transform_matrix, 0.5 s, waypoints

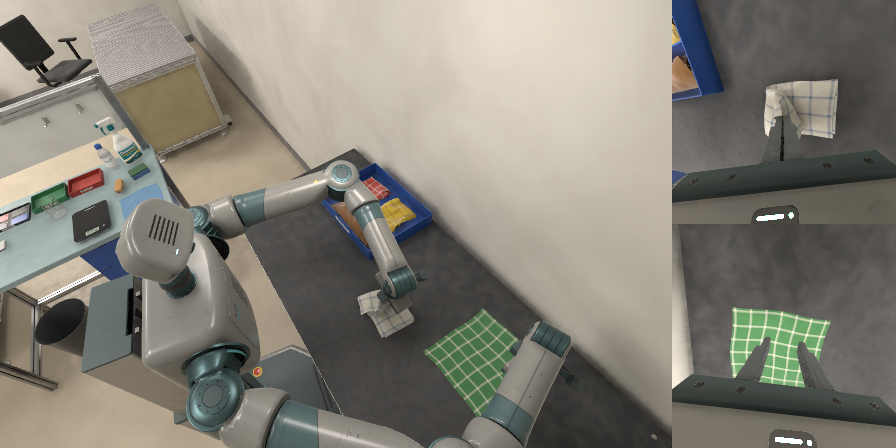R 734 -366 120, 0 0 -100, -98 -18 0, 50. L 527 5 77, -5 33 -94, 15 -93 -34, 2. Base. Camera 320 -497 1150, 12 63 -77, 93 -35 -13
right matrix: 0.177 -0.984 -0.001 0.734 -0.984 -0.177 0.002 -0.366 -0.002 0.000 -1.000 0.120; gripper: 0.050
left matrix: 0.987 0.151 -0.052 0.527 0.159 -0.929 0.333 0.005 0.002 -0.337 -0.942 0.077; gripper: 0.002
base: 0.000 0.000 0.000

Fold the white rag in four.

right matrix: 0.177 -0.984 0.000 0.734 -0.984 -0.177 0.001 -0.366 -0.001 0.000 -1.000 0.120
left matrix: 0.988 0.154 -0.031 0.518 0.157 -0.972 0.177 0.053 -0.003 -0.180 -0.984 0.087; gripper: 0.000
